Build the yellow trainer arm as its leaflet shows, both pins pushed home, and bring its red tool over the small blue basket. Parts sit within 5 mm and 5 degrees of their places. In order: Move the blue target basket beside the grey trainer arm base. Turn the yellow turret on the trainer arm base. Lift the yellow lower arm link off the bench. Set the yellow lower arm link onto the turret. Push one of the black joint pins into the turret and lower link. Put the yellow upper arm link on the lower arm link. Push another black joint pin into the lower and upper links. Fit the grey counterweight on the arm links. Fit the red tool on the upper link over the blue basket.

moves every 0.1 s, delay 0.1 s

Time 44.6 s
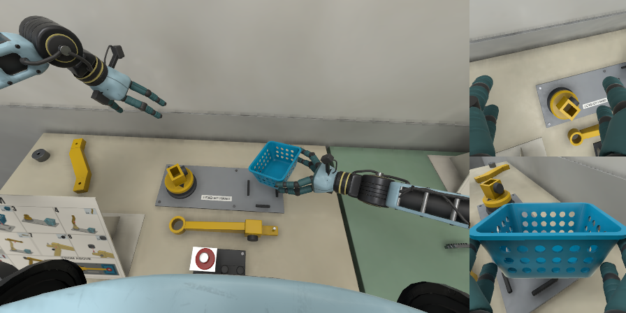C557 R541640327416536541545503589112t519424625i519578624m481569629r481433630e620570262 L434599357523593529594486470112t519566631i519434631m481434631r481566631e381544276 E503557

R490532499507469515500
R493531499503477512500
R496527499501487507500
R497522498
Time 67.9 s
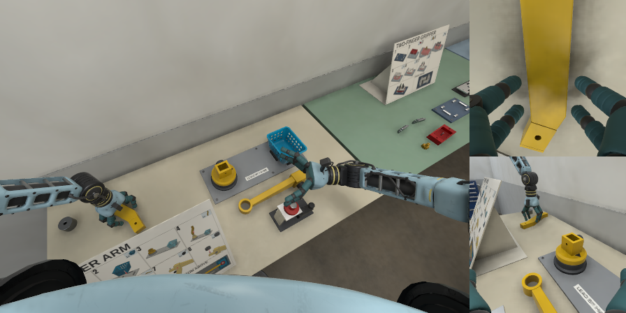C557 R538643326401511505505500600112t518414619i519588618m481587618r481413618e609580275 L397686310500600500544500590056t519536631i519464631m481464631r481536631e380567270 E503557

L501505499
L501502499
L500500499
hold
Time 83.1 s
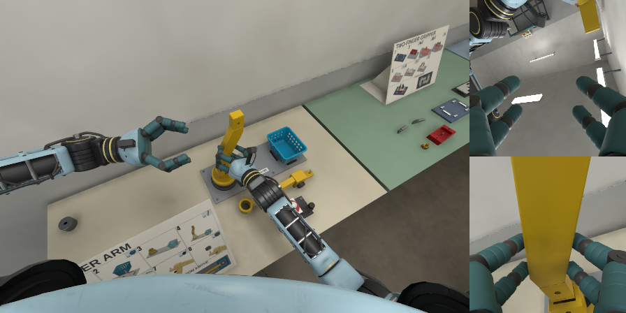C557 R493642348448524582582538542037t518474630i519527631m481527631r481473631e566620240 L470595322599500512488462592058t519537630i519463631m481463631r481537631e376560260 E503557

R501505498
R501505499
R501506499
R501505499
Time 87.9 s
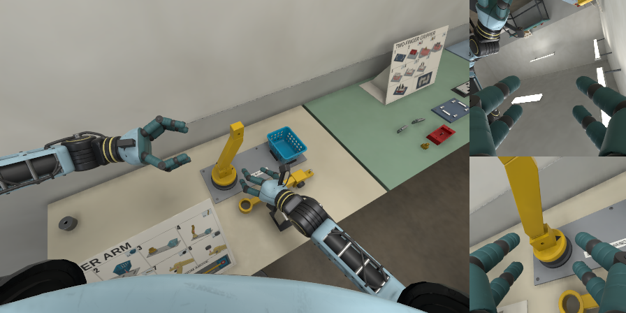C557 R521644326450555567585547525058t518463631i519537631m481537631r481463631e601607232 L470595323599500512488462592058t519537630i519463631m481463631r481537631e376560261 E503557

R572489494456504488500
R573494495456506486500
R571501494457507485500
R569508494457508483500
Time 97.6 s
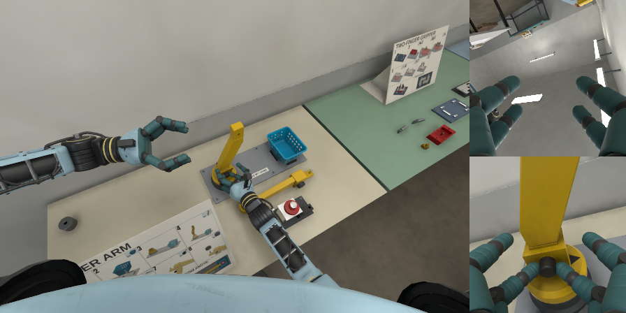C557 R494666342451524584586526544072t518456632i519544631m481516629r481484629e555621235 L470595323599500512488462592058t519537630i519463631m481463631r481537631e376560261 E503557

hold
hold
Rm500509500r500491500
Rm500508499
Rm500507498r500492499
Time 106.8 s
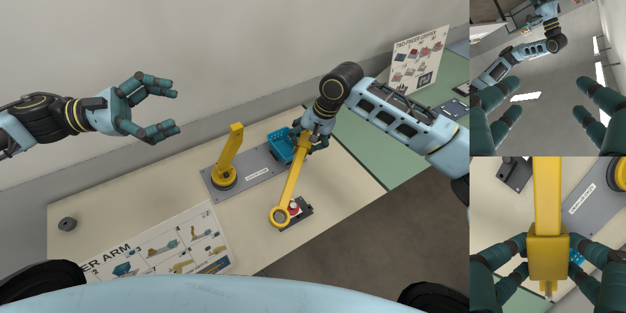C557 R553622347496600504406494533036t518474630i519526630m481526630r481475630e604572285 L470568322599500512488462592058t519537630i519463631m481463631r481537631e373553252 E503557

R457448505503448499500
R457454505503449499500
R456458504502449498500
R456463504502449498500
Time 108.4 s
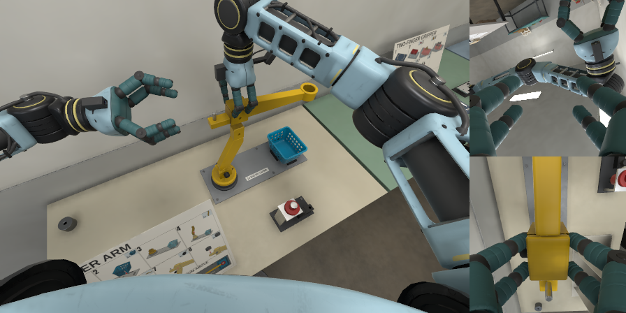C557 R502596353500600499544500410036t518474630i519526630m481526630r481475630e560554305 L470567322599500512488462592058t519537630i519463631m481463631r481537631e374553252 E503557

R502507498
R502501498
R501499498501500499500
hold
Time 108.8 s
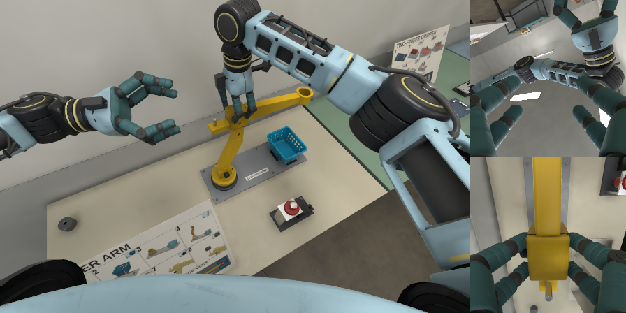C557 R501600353500600499546500411036t518474630i519526630m481526630r481475630e560556305 L470567322599500512488462592058t519537630i519463631m481463631r481537631e374553252 E503557

hold
hold
hold
R503499498 L502499498
hold
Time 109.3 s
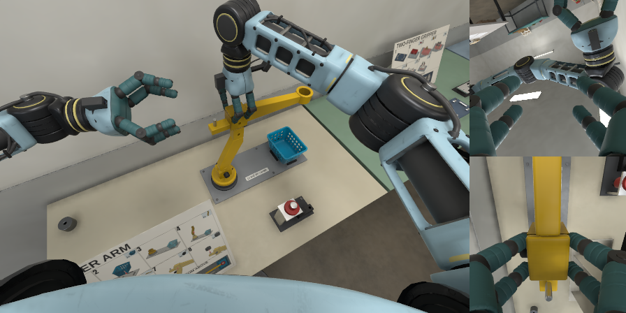C557 R501600353500600500546500411036t518474630i519526630m481526630r481475630e560556305 L470567322599500512488462592058t519537630i519463631m481463631r481537631e374553252 E503557

R502499498501500499500
hold
L501500498
hold
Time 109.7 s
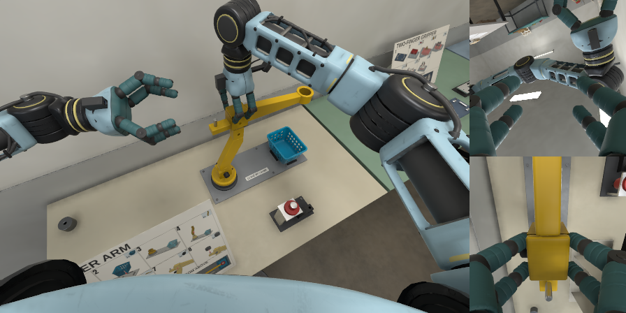C557 R502600353500600500546500411036t518474630i519526630m481526630r481475630e561556305 L470567322599500512488462592058t519537630i519463631m481463631r481537631e374553252 E503557

hold
R502500498
R502501498
R502503498501500499500
R501503499501500498500
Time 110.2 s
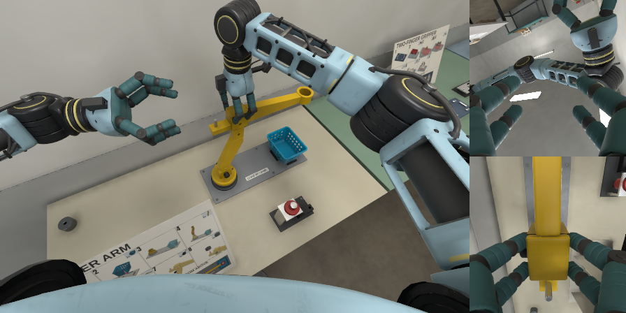C557 R502601353500600500546500411036t518474630i519526630m481526630r481475630e561556305 L470568322599500512488462592058t519537630i519463631m481463631r481537631e374553252 E503557

R501503499
R501503498
R501504498
R502504498
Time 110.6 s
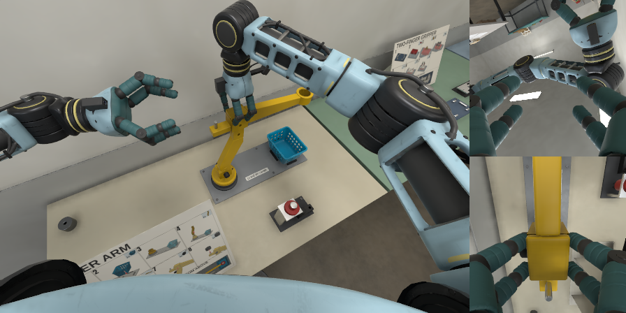C557 R502603353502600500546500411036t518474630i519526630m481526630r481475630e560557305 L470568322599500512488462592058t519537630i519463631m481463631r481537631e374553252 E503557

R502504499 L502499498
R502504498
R501504498
R501505498
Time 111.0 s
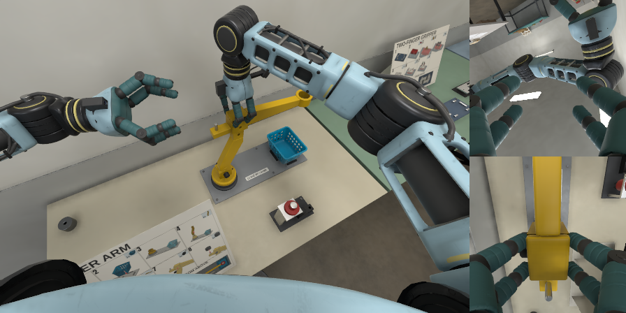C557 R502605353501600500546500411036t518474630i519526630m481526630r481475630e560558305 L470568322599500512488462592058t519537630i519463631m481463631r481537631e374553252 E503557

R501505498
R501505498
R501505498
R501505498
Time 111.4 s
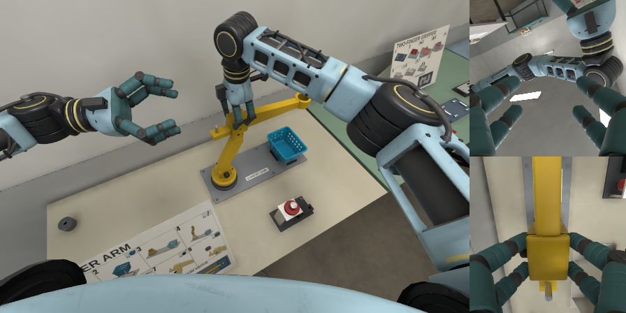C557 R502607353502600500546500411036t518474630i519526630m481526630r481475630e560559305 L470568322599500512488462592058t519537630i519463631m481463631r481537631e374553252 E503557

R501504498
R501504498
R502504498
R502505498
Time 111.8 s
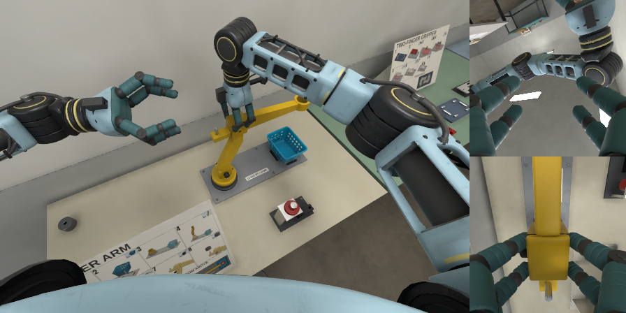C557 R502609353501600500546500411036t518474630i519526630m481526630r481475630e561560304 L470568322599500512488462592058t519537630i519463631m481463631r481537631e374553252 E503557

R501505498
R501505498
R501504498
R501504499
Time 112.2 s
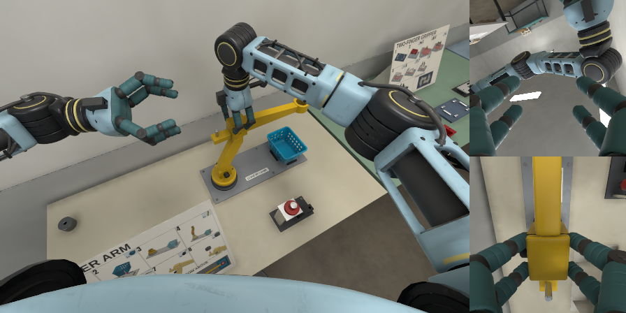C557 R502612353502600500546500411036t518474630i519526630m481526630r481475630e561561304 L470568322599500512488462592058t519537630i519463631m481463631r481537631e374553252 E503557

R501505499
R501505498
R502504498
R502503498
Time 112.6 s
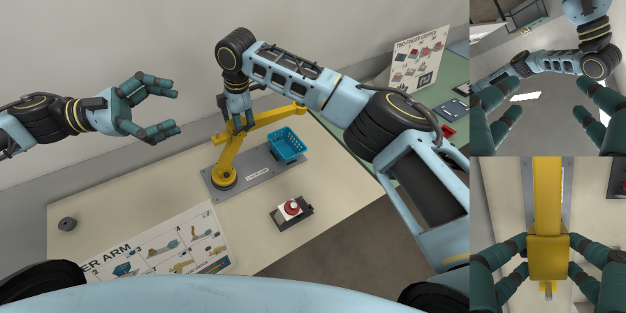C557 R502614353501600500546500411036t518474630i519526630m481526630r481475630e560563304 L470568322599500512488462592058t519537630i519463631m481463631r481537631e374553252 E503557

Rt500520494
R501500498
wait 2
R501499498
hold
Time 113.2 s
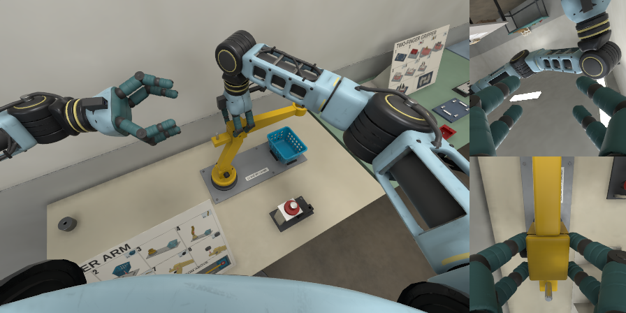C557 R502615354502600501546500411036t518474630i519526630m481526630r481474630e560563304 L470568322599500512488462592058t519537630i519463631m481463631r481537631e374553252 E503557

R501499498
hold
R501499498
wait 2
R501500498t500510498i500482495m500482495r500517495
Rt500500501i500501500m500501500r500501500
Rt500498500i500502500m500502500r500498500
Rt500496500i500504500m500504500r500496500
Rt500491499i500508500m500509500r500491500
Rt500490500i500509500m500509500r500490500
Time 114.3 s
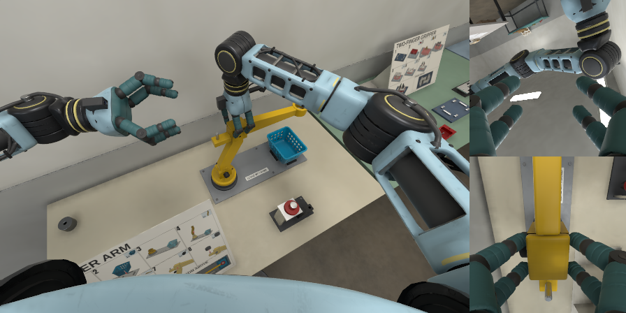C557 R502615354502600501546500411042t518471631i519529631m481529630r481472630e560563304 L470568322599500512488462592058t519537630i519463631m481463631r481537631e374553252 E503557

Rt500494500i500506500m500506500r500493500
hold
hold
Rm500501501r500500501
hold
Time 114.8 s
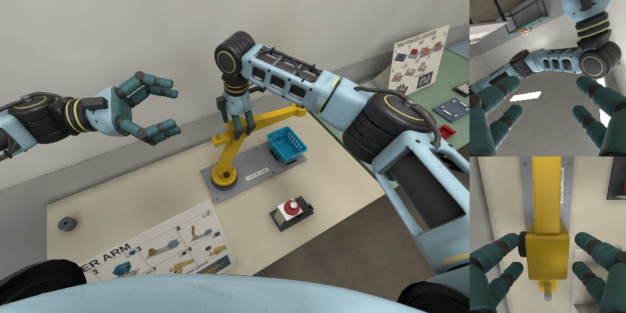C557 R502615354502600501546500411057t518463631i519536631m481537631r481463631e560563304 L470568322599500512488462592058t519537630i519463631m481463631r481537631e374553252 E503557

hold
R501496498e499494501
R501491498
R501480499
R502470498
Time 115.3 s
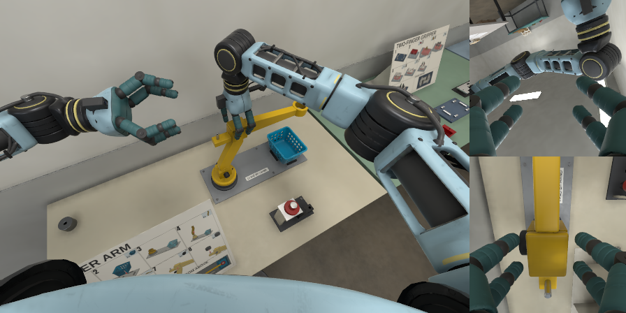C557 R502612353502600501546500411057t518463631i519536631m481538631r481463631e561561305 L470568322599500512488462592058t519537630i519463631m481463631r481537631e374553252 E503557

R507461495500501501500
R515459491500503502500
R530467483499507503500
R545479475499509503500
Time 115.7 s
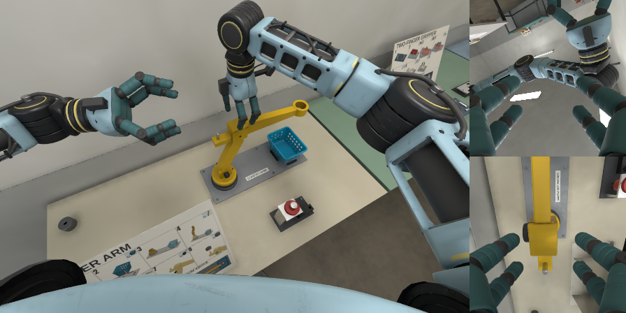C557 R506599351500600501543501409057t518463631i519536631m481537631r481463631e568556305 L470568322599500512488462592058t519537630i519463631m481463631r481537631e374553252 E503557

R557497468499511504500
R562513463499511504500
R563526460498512504500e569520466
R561533460498511504500e565517459
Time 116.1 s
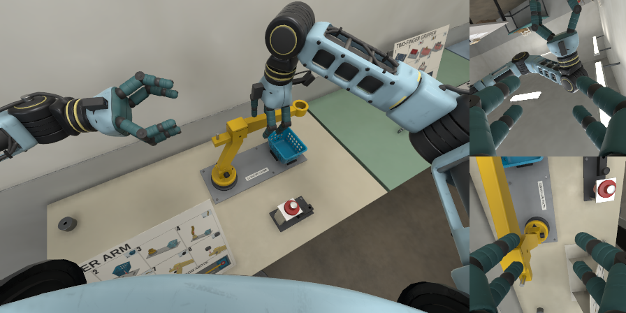C557 R526601339495600502530504405057t518463631i519536631m481537631r481463631e592562296 L470568322599500512488462592058t519537630i519463631m481463631r481537631e373553252 E503557

R558539460497511503500
R555543460497510503500
R552548461497510504500
R549552462498510504500
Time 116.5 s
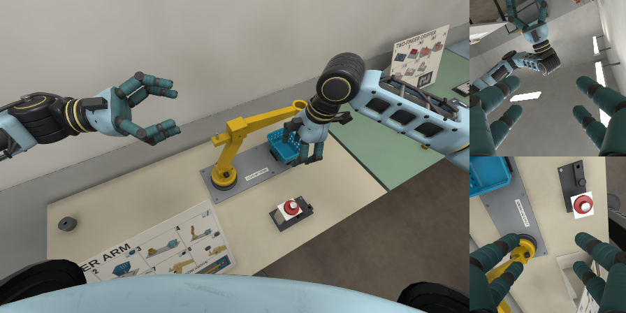C557 R546616326490599501517503401057t518463631i519536631m481537631r481463631e612567278 L470568322599500512488462592058t519537630i519463631m481463631r481537631e373553252 E503557

R545555464498511504500
R540558466498511503500
R534561470498510503500
R527563475498509503500
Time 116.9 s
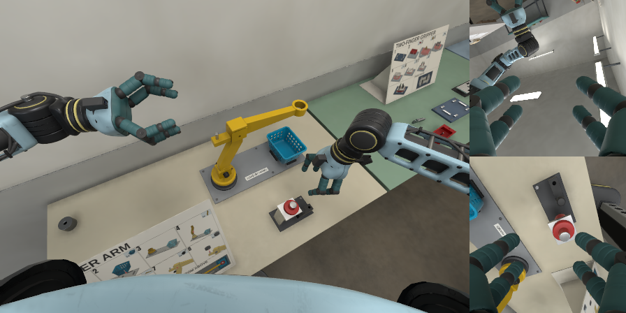C557 R560637314485599501503501400057t518463631i519537631m481537631r481463631e622568261 L470568322599500512488462592058t519537630i519463631m481463631r481537631e373553253 E503557

R519560482499507503500
R512553488499505502500
R506540493500503501500
R502527497
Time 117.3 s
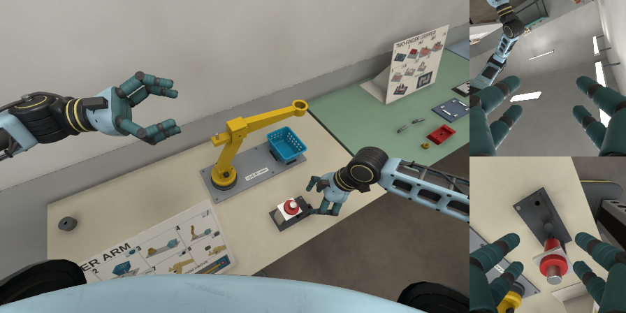C557 R566655309482598500496499400058t518463631i519537631m481537631r481463631e622571256 L470568322599500512488462592058t519537630i519463631m481463631r481537631e373553253 E503557

R500514498
R500506499
hold
hold
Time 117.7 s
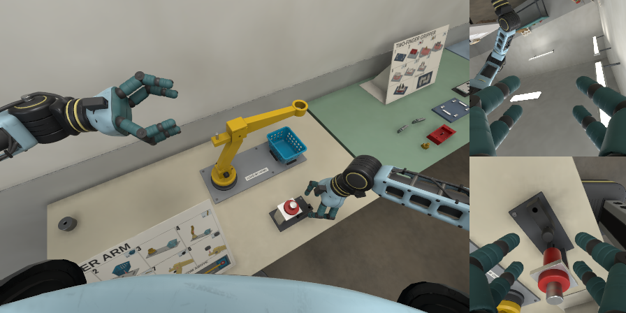C557 R566661309482598500496500400058t518463631i519537631m481537631r481463631e621574257 L470568322599500512488462592058t519537630i519463631m481463631r481537631e373553253 E503557

hold
hold
hold
R499499500
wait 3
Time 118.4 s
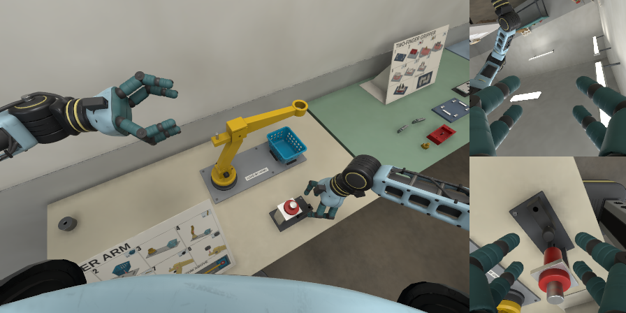C557 R566661309482598501496500400058t518463631i519537631m481537631r481463631e621574257 L470568322599500512488462592058t519537630i519463631m481463631r481537631e373553253 E503557

R500502499500501500500t500505501i500495501m500494500r500505500
R500505499m500490500
R500512499t500505500i500495500m500495500r500505500
R500519499t500505500i500495500m500495500r500505500e496506505
R501525498t500505500i500495500m500496500r500505500e494508507
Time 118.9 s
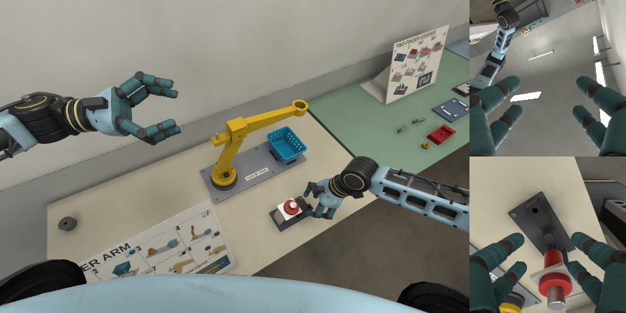C557 R566665309482598500495499400047t518469631i519531631m481531631r481468631e620576258 L470568322599500512488462592058t519537630i519463631m481463631r481537631e373553253 E503557

R501529498t500503499i500495499m500494499r500505499
R501529498t500511497i500482495m500481495r500518495
R500526499t500501500i500499500m500499500r500502500
R500519498
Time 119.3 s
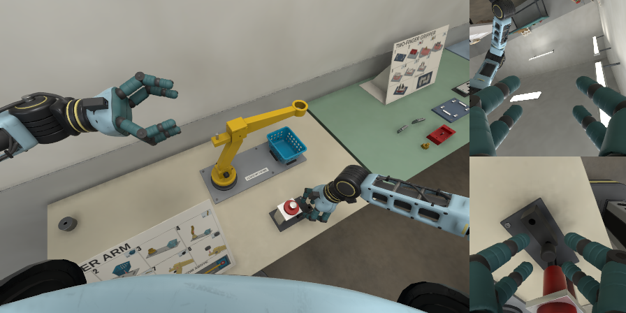C557 R566675309482598500495499400027t518477630i519520629m481519629r481480629e618580260 L470568322599500512488462592058t519537630i519463631m481463631r481537631e373553253 E503557

R500512499i500507502r500493502
R500506499
hold
hold
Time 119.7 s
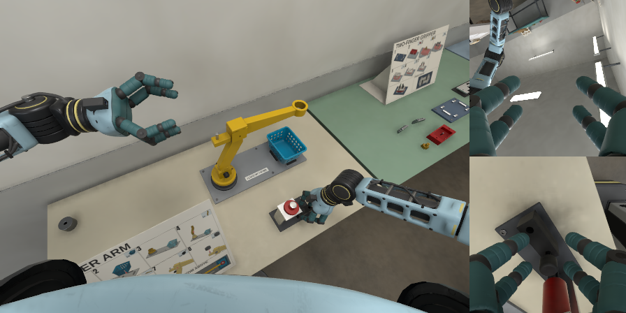C557 R566678309482598500495500400037t518473631i519526631m481526631r481473631e617581261 L470568322599500512488462592058t519537630i519463631m481463631r481537631e373553253 E503557

hold
Rt500490500i500509500m500492500r500509500
Rt500483500i500515501m500487498r500513498
Ri500515500m500484496r500516496
Ri500511500m500485495r500515495
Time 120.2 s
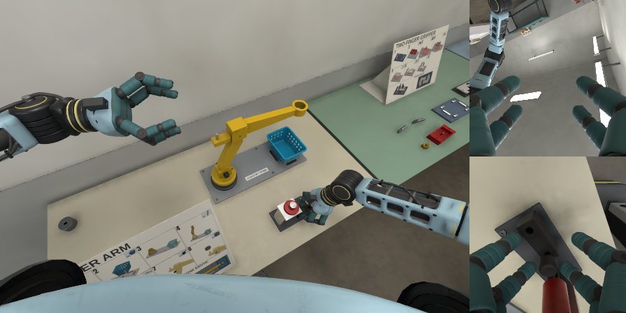C557 R566679309482598501495500400063t518459631i519538632m481517630r481483630e617581260 L470568322599500512488462592058t519537630i519463631m481463631r481537631e373553253 E503557

Rm500485494r500515494
Rm500485494r500515494
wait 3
R500496499
R500490499
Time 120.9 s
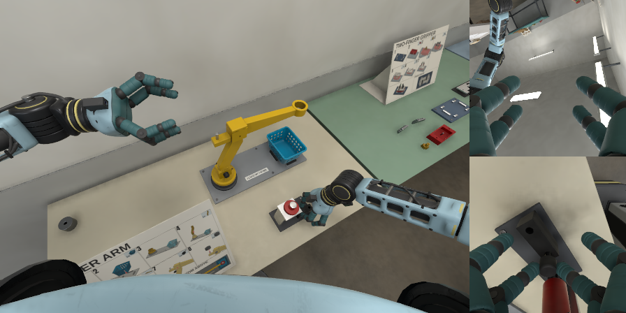C557 R566679309482598501495500400071t518456631i519543631m481516630r481484630e617581260 L470568322599500512488462592058t519537630i519463631m481463631r481537631e373553253 E503557

R500478499
R500465499
R500454499
R500447499501500500500
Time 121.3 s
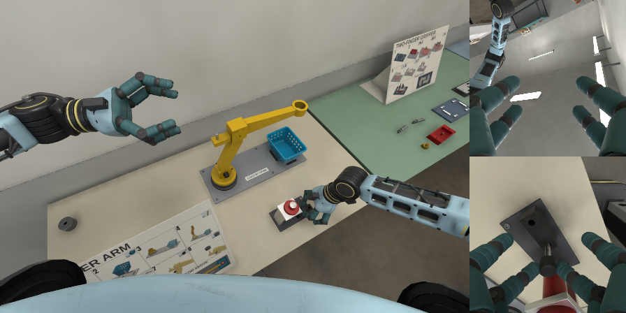C557 R566670309482598501495500400071t518456631i519544631m481516630r481484630e620576258 L470568322599500512488462592058t519537630i519463631m481463631r481537631e373553253 E503557

R500445500503500501500
R499446502508499502500
R498454508517496503500
R496462515527492503500
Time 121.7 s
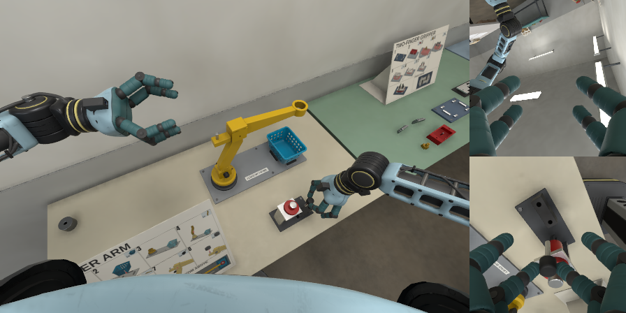C557 R565650310481598508495507400071t518456631i519544631m481516630r481484630e625567252 L470568322599500512488462592058t519537630i519463631m481463631r481537631e373553253 E503557

R493473523536489502500
R488481530540486501500
R482487531540484499500
R478490530538484498500
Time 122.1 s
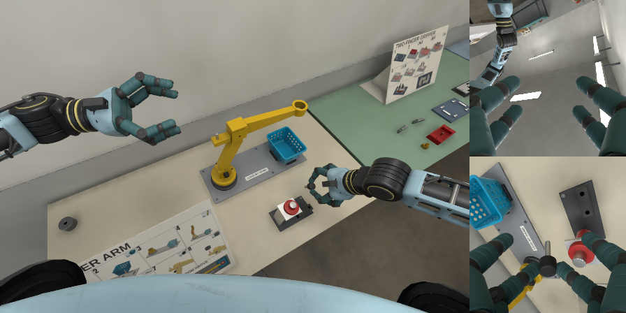C557 R563641318477589540506542410072t518456631i519544631m481516630r481484630e626563247 L470568322599500512488462592058t519537630i519463631m481463631r481537631e373553253 E503557

R473491526535483496500
R469491521534483494500
R462488514534483493500
R456484508535482493500
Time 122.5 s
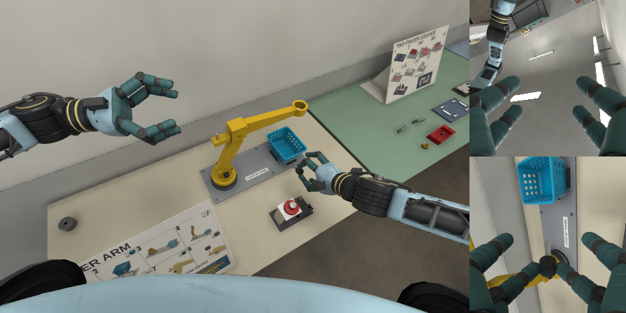C557 R553637330469562572528578444072t518456631i519544631m481516630r481484630e624571248 L470568322599500512488462592058t519537630i519463631m481463631r481537631e373553253 E503557

R449478500535482493500
R444474494535481494500e486531506
R442472492533482495500
R443473494531483496500
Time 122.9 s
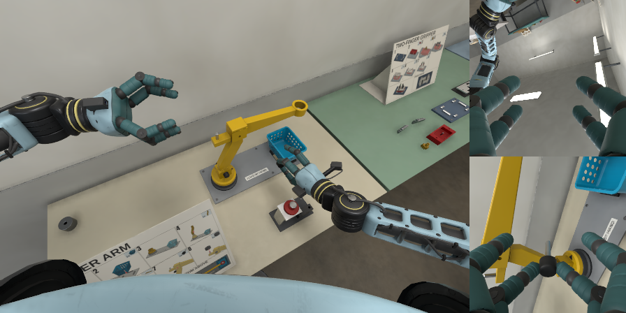C557 R537630331457536583542589482072t518456631i519544631m481516630r481484630e621580250 L470568322599500512488462592058t519537630i519463631m481463631r481537631e373553253 E503557

R451477504525487498500
R462484512518491499500
R475491516510494500500
R484496515
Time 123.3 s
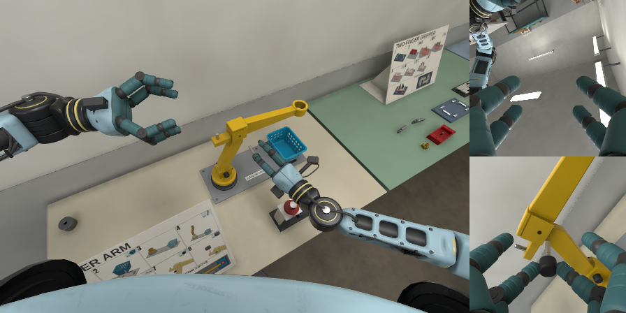C557 R519621333444512582545587518072t518456631i519544631m481516630r481484630e614590254 L470568322599500512488462592058t519537630i519463631m481463631r481537631e373553253 E503557

R492498510
hold
R500500500
hold
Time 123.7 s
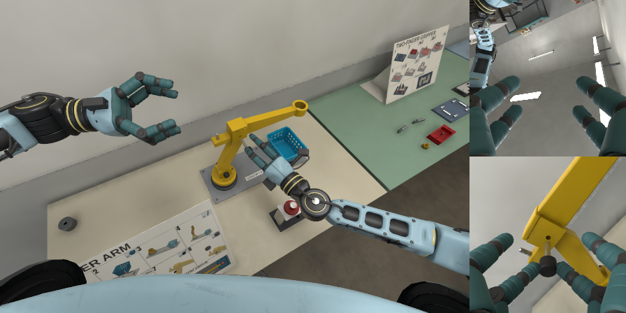C557 R515620337442509581544587523072t518456631i519544631m481516630r481484630e611592257 L470568322599500512488462592058t519537630i519463631m481463631r481537631e373553253 E503557

hold
hold
hold
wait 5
R500500501501500500500
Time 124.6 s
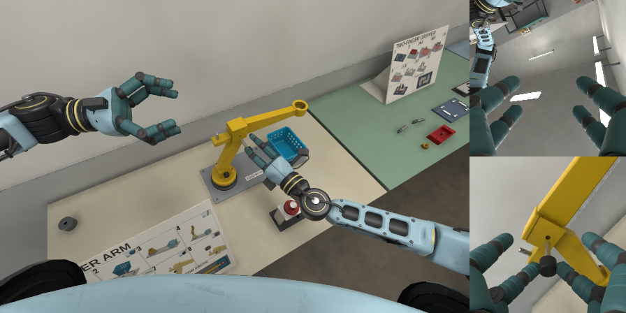C557 R515620337442509581545587523072t518456631i519544631m481516630r481484630e611593257 L470568322599500512488462592058t519537630i519463631m481463631r481537631e373553253 E503557

R500500503
R499500504
R498499504501500500500
R498499504
